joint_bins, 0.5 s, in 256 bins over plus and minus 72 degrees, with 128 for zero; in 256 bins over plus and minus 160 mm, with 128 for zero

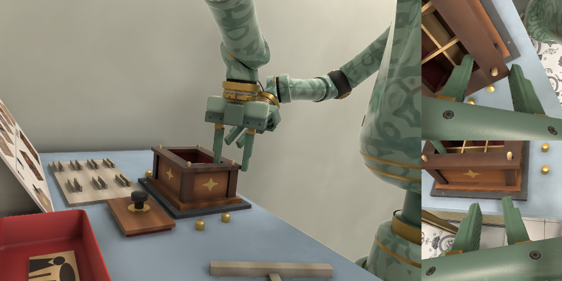R joints 52 27 -80 102 64 -41 6, 414 69 99, 20 76 -62, 97 -25 1, 26. L joints 83 51 -111 123 88 -82 26, 351 214 84, 3 0 -100, -97 -26 -3, 44. Torso joints 376. Base. Camera 100 756 231, 48 -86 -18, -86 -50 9

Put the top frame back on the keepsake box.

128 128 128 129 127 128 129 60 131 129 128 131 131 125 130 78 128 128 128 128
